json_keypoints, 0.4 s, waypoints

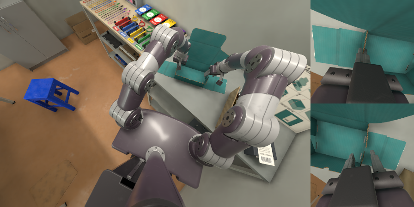R 568 -154 100, 33 15 -93, 41 -91 0, 48. L 595 77 60, 27 0 -96, 1 -100 0, 2. Base. Camera -6 22 711, 33 14 -93, 39 -92 0
{"right": {"points": [527.3, -172.1, 211.1, 553.4, -122.6, 99.5, 581.7, -185.0, 99.5]}, "left": {"points": [562.8, 77.0, 175.5, 595.6, 66.3, 60.1, 595.3, 88.1, 60.0]}, "base": [0.0, 0.0, 0.000]}

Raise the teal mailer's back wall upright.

{"right": {"points": [527.0, -157.6, 164.9, 566.5, -118.1, 53.4, 575.3, -186.0, 53.5]}, "left": {"points": [563.7, 76.6, 170.5, 593.8, 66.8, 54.3, 593.6, 86.8, 54.3]}, "base": [0.0, 0.1, 0.000]}
